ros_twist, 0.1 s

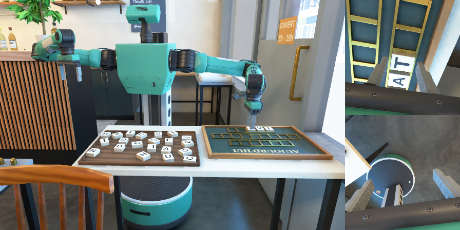R 387 -299 255, 0 0 -100, -18 -98 0, 110. L 297 619 48, 0 0 -100, -97 -22 0, 51. Base. Camera 1423 529 429, -92 -25 -30, -26 97 -1

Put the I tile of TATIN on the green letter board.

right_twist: {linear: {x: 0.000, y: 0.000, z: 0.000}, angular: {x: 0.00, y: 0.00, z: 0.00}}
right_gripper: {position: 0.110}
left_twist: {linear: {x: 0.038, y: -0.092, z: 0.041}, angular: {x: -0.01, y: 0.00, z: 0.08}}
left_gripper: {position: 0.051}
cmd_vel: {linear: {x: 0.000, y: 0.000}, angular: {z: 0.00}}
